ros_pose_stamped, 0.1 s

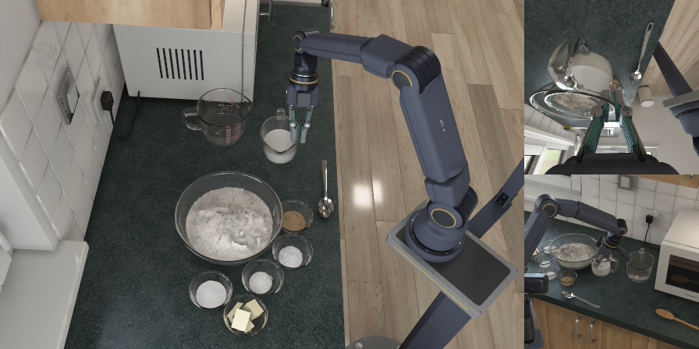R 483 78 166, -30 30 -91, -68 -74 -3, 8. Camera -53 741 1182, 41 -42 -81, -68 -74 4
pose: {position: {x: 0.4831, y: 0.0777, z: 0.1661}, orientation: {x: -0.911, y: 0.352, z: 0.197, w: 0.090}}
gripper: {position: 0.0077}

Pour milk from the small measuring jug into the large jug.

pose: {position: {x: 0.5012, y: 0.0744, z: 0.1841}, orientation: {x: -0.886, y: 0.421, z: 0.170, w: 0.089}}
gripper: {position: 0.0000}
